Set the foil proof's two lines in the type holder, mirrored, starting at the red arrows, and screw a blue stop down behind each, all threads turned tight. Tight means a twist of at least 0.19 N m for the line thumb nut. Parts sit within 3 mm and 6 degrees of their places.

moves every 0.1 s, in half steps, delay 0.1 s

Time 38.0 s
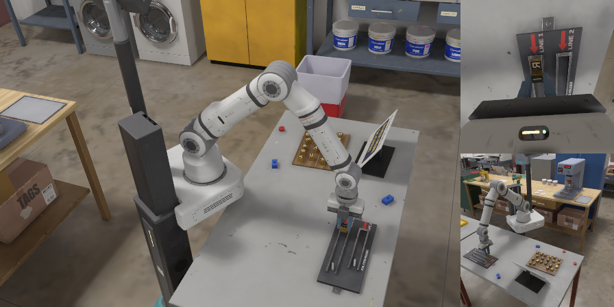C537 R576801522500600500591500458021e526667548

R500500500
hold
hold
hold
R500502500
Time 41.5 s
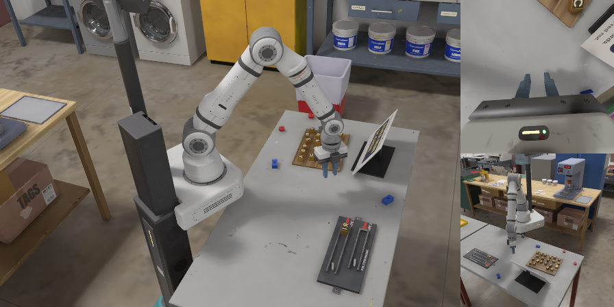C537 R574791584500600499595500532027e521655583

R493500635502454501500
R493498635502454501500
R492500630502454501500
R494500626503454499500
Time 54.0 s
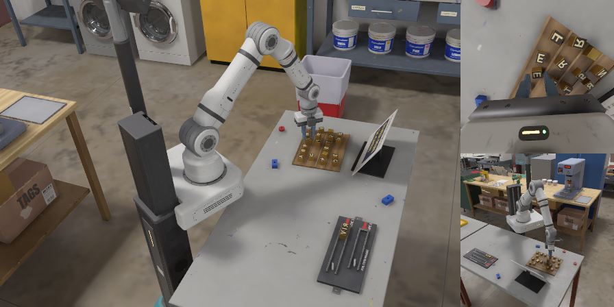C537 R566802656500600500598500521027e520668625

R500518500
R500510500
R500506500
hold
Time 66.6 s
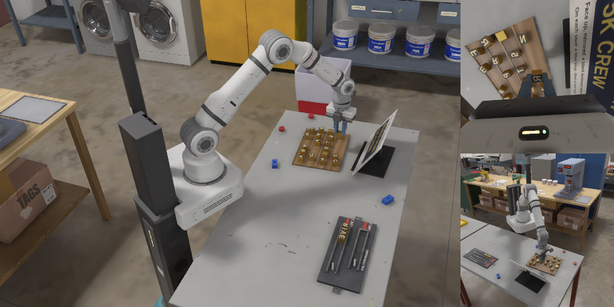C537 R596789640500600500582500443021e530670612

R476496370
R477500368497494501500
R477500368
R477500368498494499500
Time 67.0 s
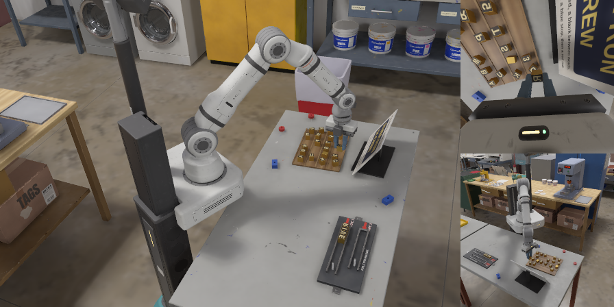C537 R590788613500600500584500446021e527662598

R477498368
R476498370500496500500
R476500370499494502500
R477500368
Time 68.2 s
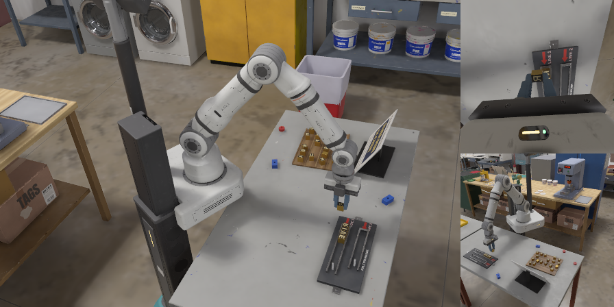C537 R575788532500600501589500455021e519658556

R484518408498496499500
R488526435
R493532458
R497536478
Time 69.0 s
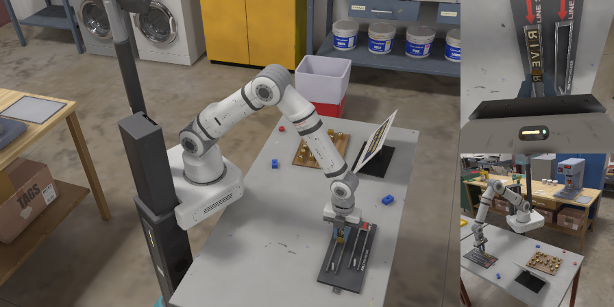C537 R571799510500600499590500457021e522667541

R500508500
hold
hold
hold
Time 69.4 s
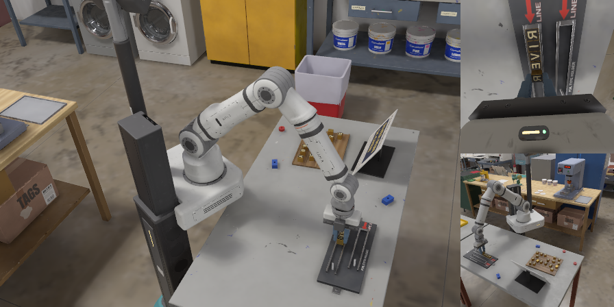C537 R571801510500600499590500457021e523668541

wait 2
R500502500
R499506502500498500500
R499512502
R499516502
R499516502
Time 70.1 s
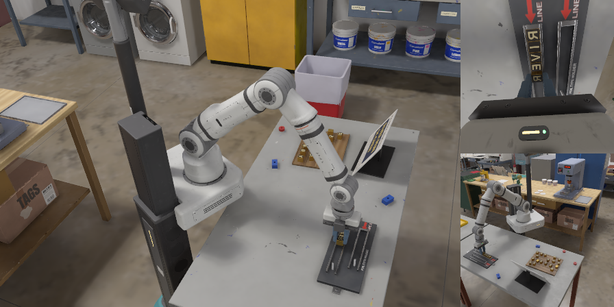C537 R571803510500600499591500458021e524669541

R501512503
R501506503
R501504503
hold
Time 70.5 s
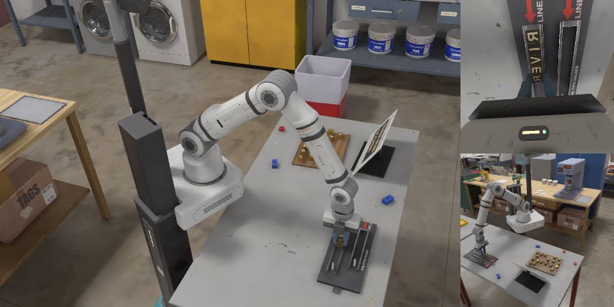C537 R571805510500600499591500458021e525670540

hold
hold
R500502500500500500510
R500502500500500500506
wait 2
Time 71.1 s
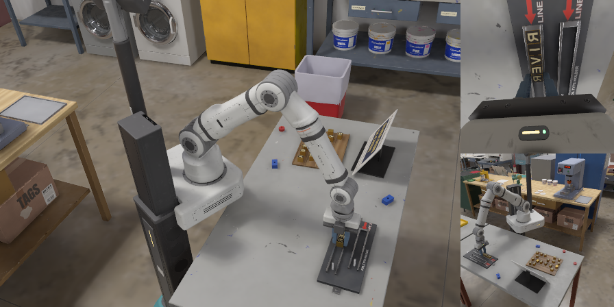C537 R571805511500600500591500458027e525670540

R500496500
R500488500
R501470504
R499450515
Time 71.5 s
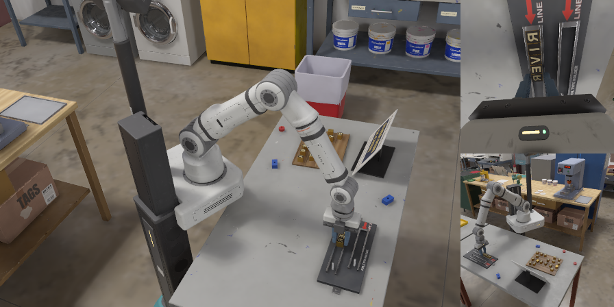C537 R571804511500600500591500458027e525670540

R502440539500502500500
R504442569500504500500
R507458599502504501500
R506478622502504501500
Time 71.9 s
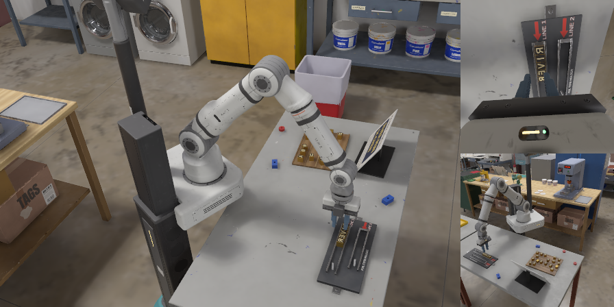C537 R572792521500600499590500457027e520662547

R506492633500504500500
R507498635500506500500
R509500636
R507502635502506501500
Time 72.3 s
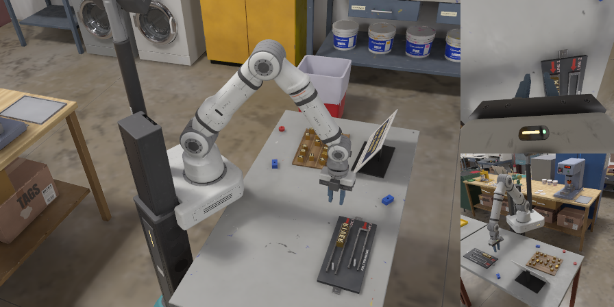C537 R574791548500600499589500454027e520657562

R507500635
R507500635503506499500
R507500635
R507500635502506501500
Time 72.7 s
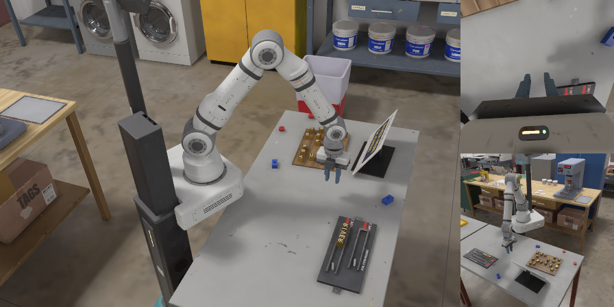C537 R575791576500600500587500450027e521655577

R509500638502506501500
R509500638
R508502633500504500500
R507504629500506500500
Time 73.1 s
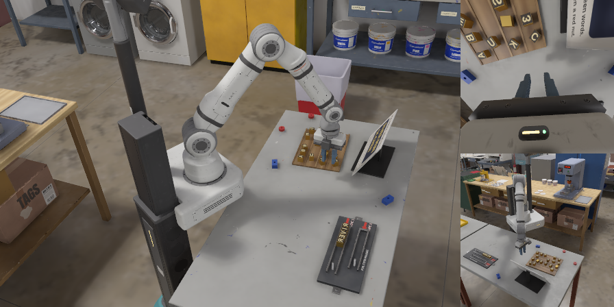C537 R577791604500600500585500448027e522657592

R507512616
R506520597503504499500
R504528571
R504532546
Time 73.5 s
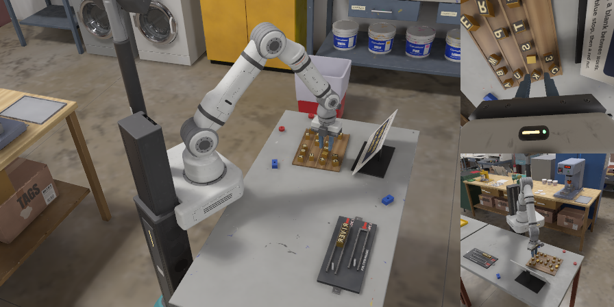C537 R579794626500600499583499445027e524661605

R503534524
R501528511
R499520502
R500512500
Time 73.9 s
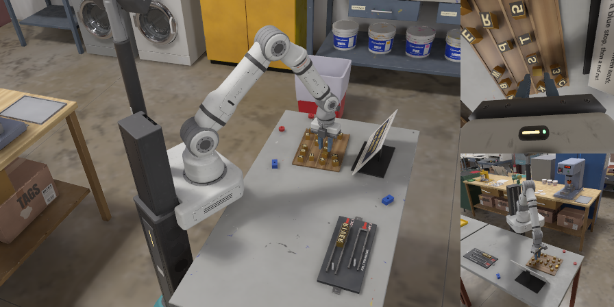C537 R579800631500600500583500445027e527666610

hold
hold
hold
hold
R499504497500502500500
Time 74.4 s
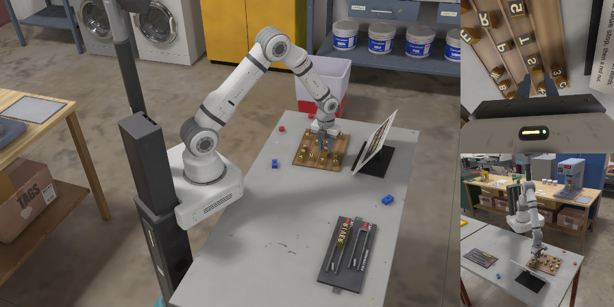C537 R579801631500600500583500445027e528667610

R501508498500504500500
R500514500
R500518500
R500520500
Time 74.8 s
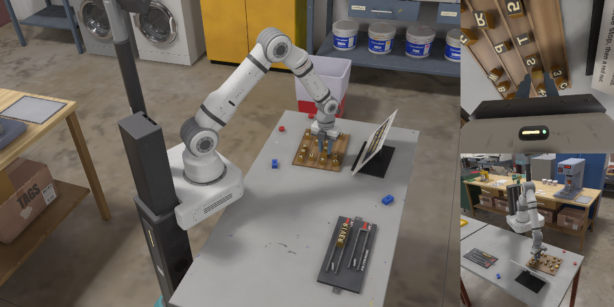C537 R579803631500600500582500443027e529668610

R500516500
R500510500
R500504500
R500502500
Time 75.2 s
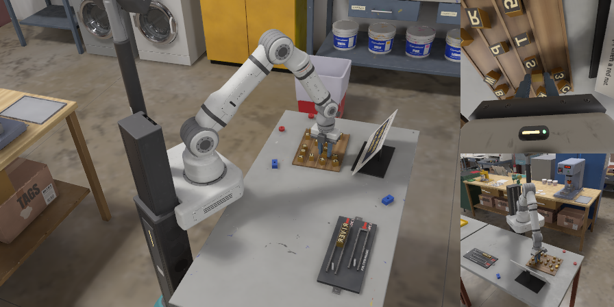C537 R579806631500600500582500443027e530670611

R500500500500500500484
hold
hold
hold
hold
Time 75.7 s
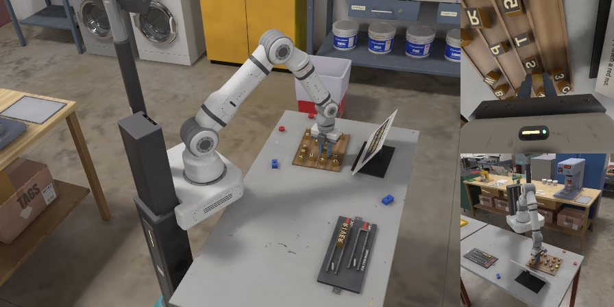C537 R579806631500600500582500443022e530670611

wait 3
R498492499
R499480497
R500454494
R499432485
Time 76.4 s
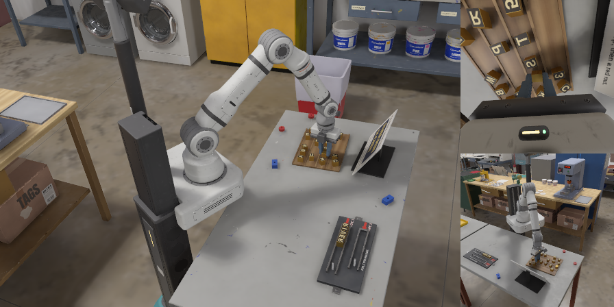C537 R579805631500600500582500443021e530669611

R496424454500498500500
R493430422
R493452390499496502500
R492476373499494502500
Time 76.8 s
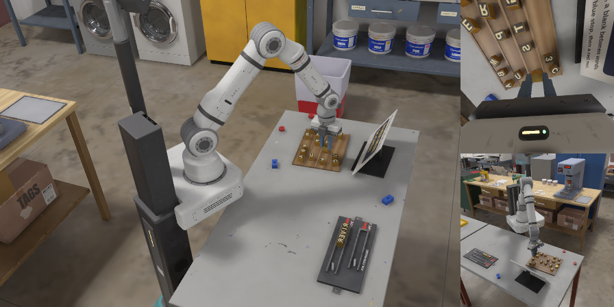C537 R578791622501600500583500444021e522659603

R491492364500494500500
R489498361500496500500
R489500361498496499500
R491500362498494499500
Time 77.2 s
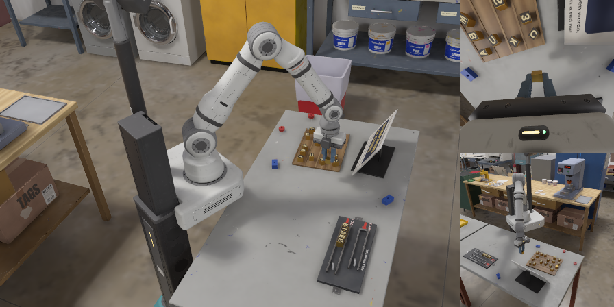C537 R576788595500600501585500447021e520654588

R492500360498494499500
R490500360497494501500
R490500360497494501500
R489500361
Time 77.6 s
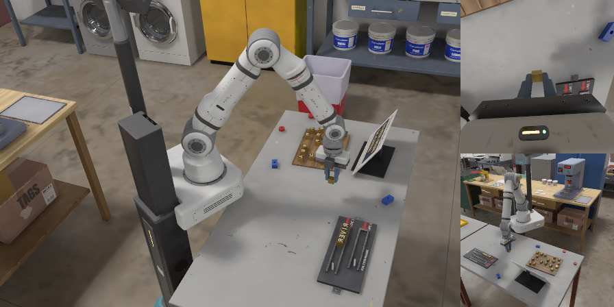C537 R574788567500600501587500450021e519654574

R489500361500496500500
R492500360500494500500
R491500362498494499500
R493504365497494501500
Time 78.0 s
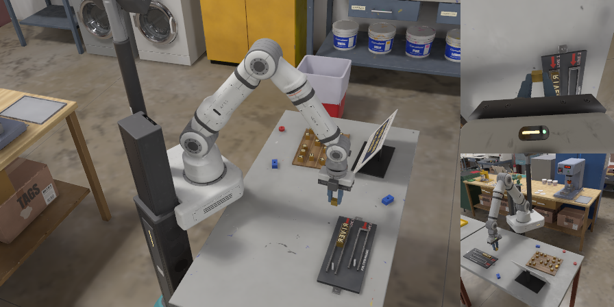C537 R571788538500600501589501454021e517655559

R493510377497494501500
R493518394
R496526423498498499500
R498534449
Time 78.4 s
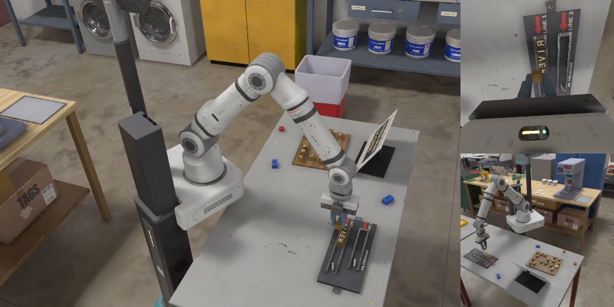C537 R569790513500600501590501457021e517660545

R501538473
R499538489500498500500
R501532498
R500526500
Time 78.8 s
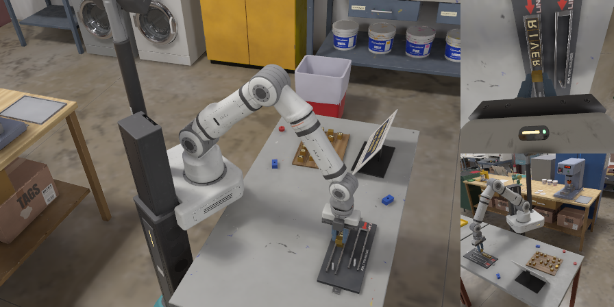C537 R569797506500600500591500458021e520666540

R500516500
R500508500
hold
R500500500
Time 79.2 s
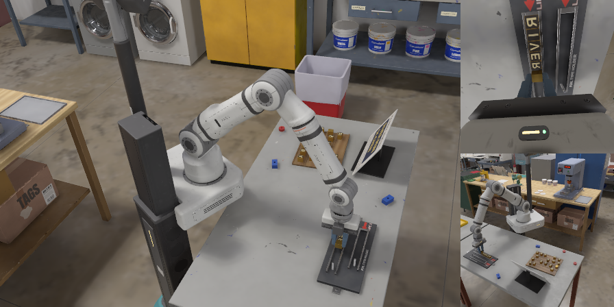C537 R569801506500600500591500458021e522668538

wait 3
R500502500
R500508500
R500514500
R500518500
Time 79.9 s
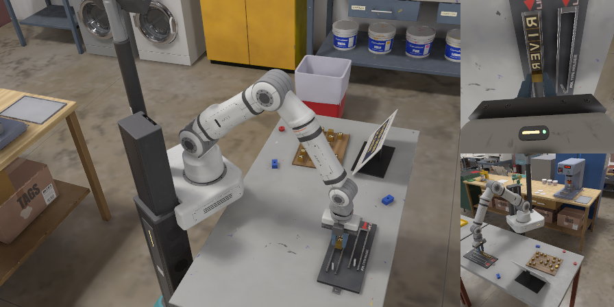C537 R569802506500600500591500458021e522669538

R501516503
R503512503
R503506505
R501504503
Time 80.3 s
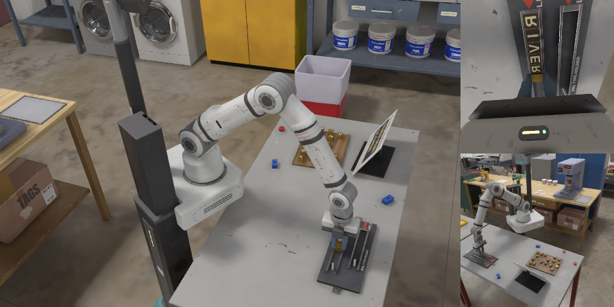C537 R569805506500600500591500458021e524671537

R499502502
hold
hold
R500502500500500500510
R500502500500500500506
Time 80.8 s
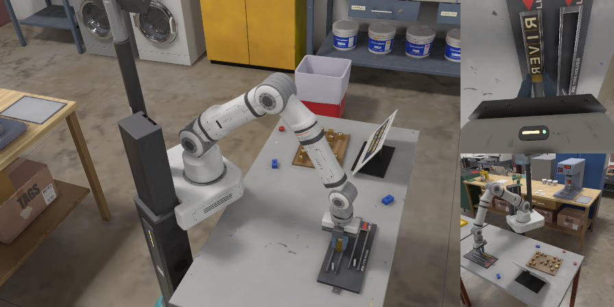C537 R569805506500600500591500458021e524671537

hold
hold
R500496500
R500488500
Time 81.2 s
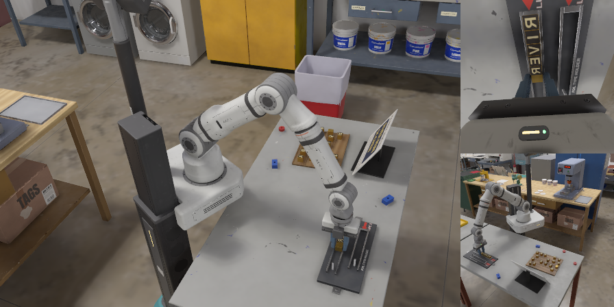C537 R569806506500600500591500458027e524671537

R501472504
R500450513500498500500
R501438536500492500500
R501442566500484500500
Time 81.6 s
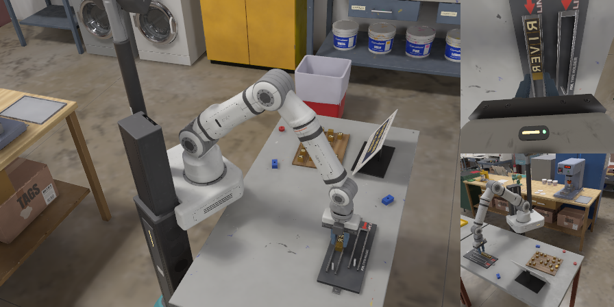C537 R570800507500600500591500458027e522668539

R504458596500476500500
R507476618500470500500
R507490631500468500500
R506498633502468501500
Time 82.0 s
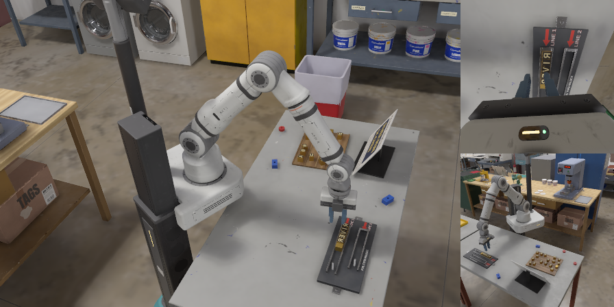C537 R571791525500600500596500473027e519659552

R506500633502468501500
R506500633500468500500
R506500633500468500500
R506500633502468501500
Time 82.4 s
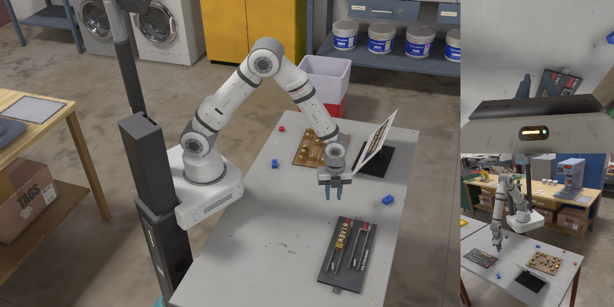C537 R572791553500600500600500496027e520655566

R506500633502466501500
R506500633502466501500
R506500633500468500500
R506500633502468501500
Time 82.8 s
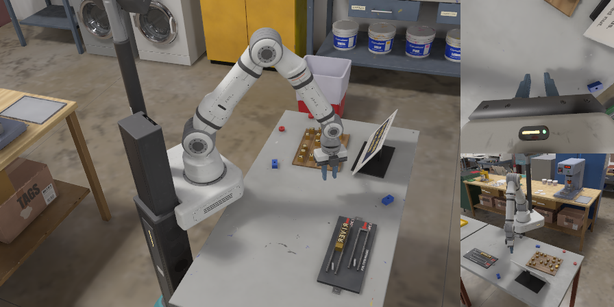C537 R573791580500600500598500520027e521655581

R506500633502468501500
R506500633502468501500
R506500633501468498500
R507500631503466499500
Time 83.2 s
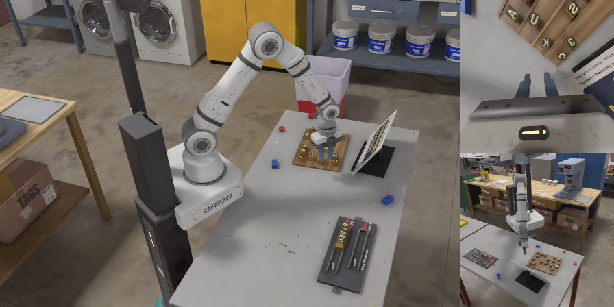C537 R575791608500600499591501541027e521657596

R507500631502466501500
R509500632502468501500
R507500631500468500500
R504502626500470500500
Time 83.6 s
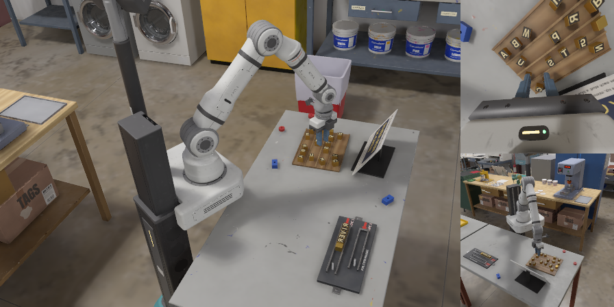C537 R577791635500600500579500562027e521661610

R505508611502472501500
R505518592502478501500
R505526567503484499500
R502532543501490498500
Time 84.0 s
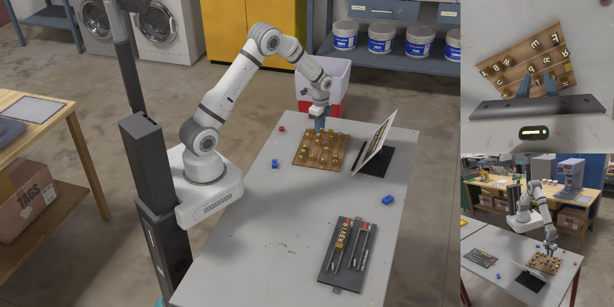C537 R578793658500600500565501576027e522668622

R501530522500494500500
R499526508
R500520500
R501512498
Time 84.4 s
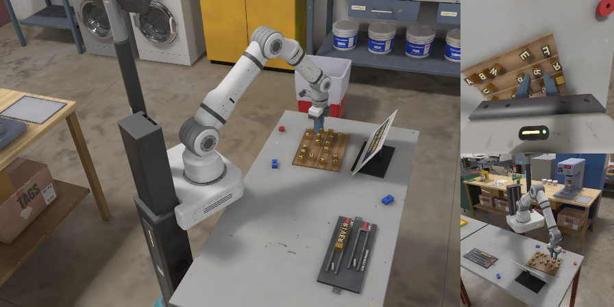C537 R578799664500600499561501579027e524673627

hold
R500500500
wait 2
R500504500
R500508500
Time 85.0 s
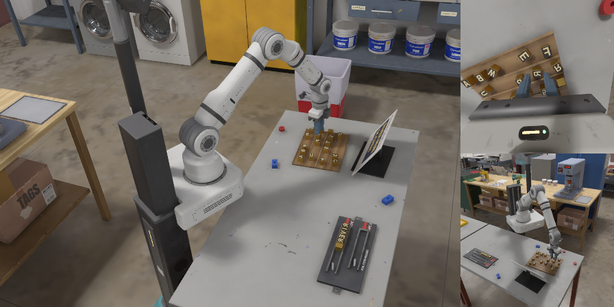C537 R578800664500600500561500579027e525674627

R500516500
R500522500
R500522500
R500518500
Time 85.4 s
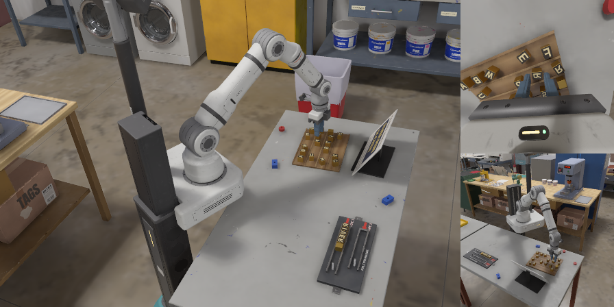C537 R578804664500600500561500579027e526676628

R500512500
hold
hold
R500500500500500500484
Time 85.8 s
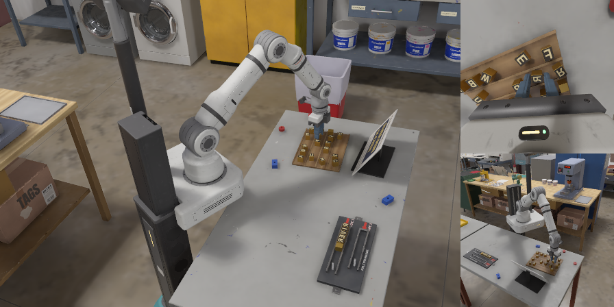C537 R578806664500600500561500579027e527678629

hold
hold
hold
hold
hold
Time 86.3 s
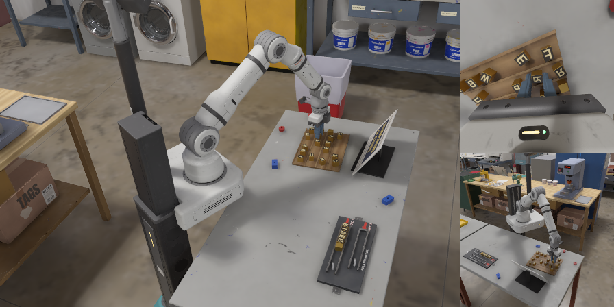C537 R578807664500600500561500579021e527678629

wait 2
R498490499
R499480497
R500454494
R499434485500504500500
R497424459500510500500
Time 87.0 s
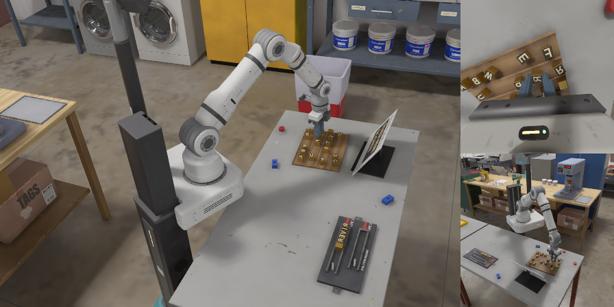C537 R578802664500600500561500579021e526675628

R495432427500518500500
R493452394500524500500
R491474375500530500500
R492490367500532500500
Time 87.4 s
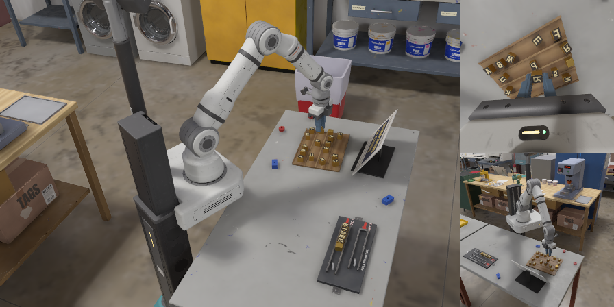C537 R577789650500600500570500572021e520663617

R493498365500532500500
R493500365500532500500
R493500365498532499500
R493500365497532501500
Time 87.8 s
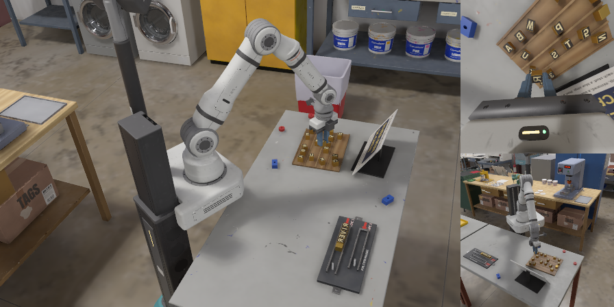C537 R576788623500600501584499554021e519657603

R491500364497532501500
R493500365500532500500
R493498365500532500500
R493500365498532499500
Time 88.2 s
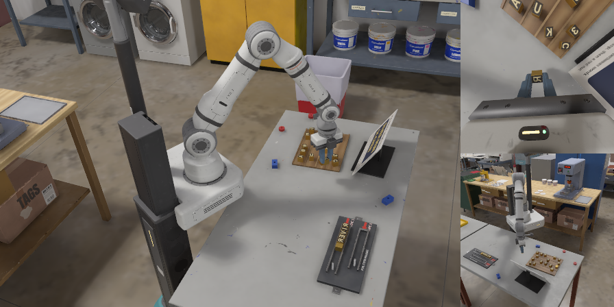C537 R574788595500600501594500533021e518653588

R493500365498532499500
R493500365498532499500
R493498363500532500500
R493498363497532501500
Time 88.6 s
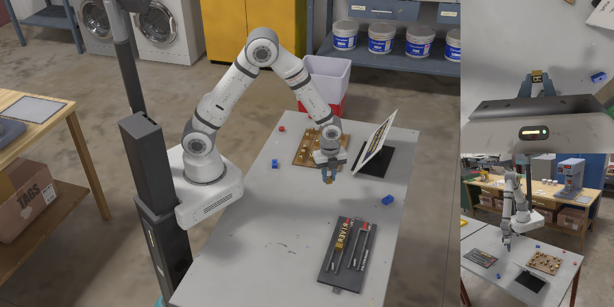C537 R571788567501600501599499511021e517653574

R493500365497532501500
R493500365498532499500
R493500365500532500500
R494500365500532500500
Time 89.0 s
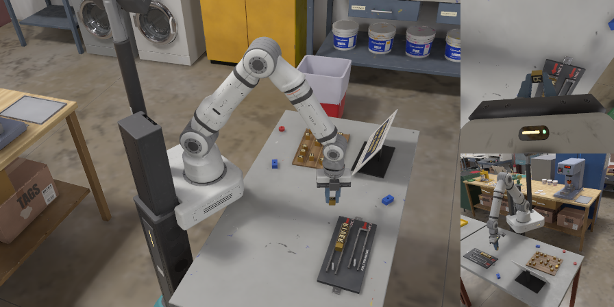C537 R569788539500600500599500488021e516654559

R495504370497530501500
R495510382498528499500
R495518401498524499500
R497526427498516499500
